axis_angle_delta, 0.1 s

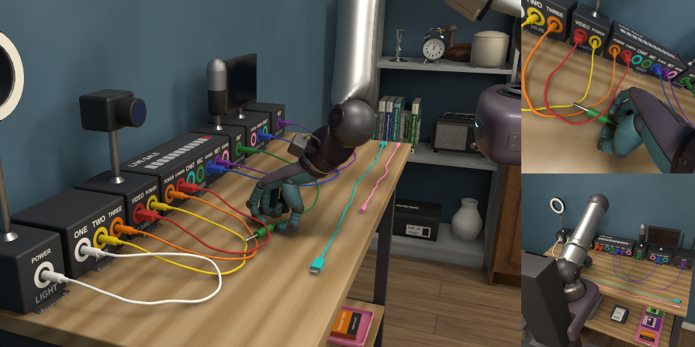R 469 183 800, 6 18 -98, 95 -32 0, 13, tips 17 27 106, 18 67 108, 6 44 74, -10 40 66, -22 39 60. Base. Camera 184 998 1196, 33 -89 -32, -94 -35 0

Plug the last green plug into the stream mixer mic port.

position: 0.1 0.4 -0.5; gripper: 1.4; thumb: 0.0 0.0 0.0; index: 0.0 0.0 0.0; middle: 0.0 0.0 0.0; ring: 0.0 0.0 0.0; little: 0.0 0.0 0.0
